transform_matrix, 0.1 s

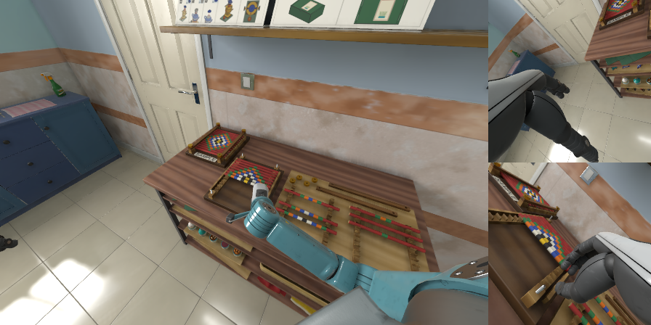R 467 -223 905, 29 -16 -95, 81 -49 33, 23, tips 15 29 124, 24 66 125, 6 67 125. L 367 336 1105, 0 0 -100, -100 0 0, 96, tips 15 12 123, 21 -106 124, 4 -106 125. Base. Head -22 41. Camera 127 -31 1431, 70 -28 -65, -37 -93 0
right matrix: 0.515 0.808 0.286 0.467 0.857 -0.491 -0.156 -0.223 0.014 0.326 -0.945 0.905; gripper: 0.023; thumb: 0.015 0.029 0.124; index: 0.024 0.066 0.125; middle: 0.006 0.067 0.125
left matrix: 0.000 -1.000 0.000 0.367 -1.000 0.000 -0.001 0.336 0.001 0.000 -1.000 1.105; gripper: 0.096; thumb: 0.015 0.012 0.123; index: 0.021 -0.106 0.124; middle: 0.004 -0.106 0.125
base: 0.000 0.000 0.000
head: -0.379 0.713

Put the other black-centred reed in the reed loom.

right matrix: 0.616 0.760 0.209 0.436 0.788 -0.596 -0.155 -0.272 0.007 0.260 -0.966 0.904; gripper: 0.026; thumb: 0.015 0.026 0.124; index: 0.024 0.067 0.125; middle: 0.006 0.068 0.125
left matrix: 0.000 -1.000 -0.001 0.367 -1.000 0.000 0.001 0.336 -0.001 0.001 -1.000 1.105
head: -0.377 0.712
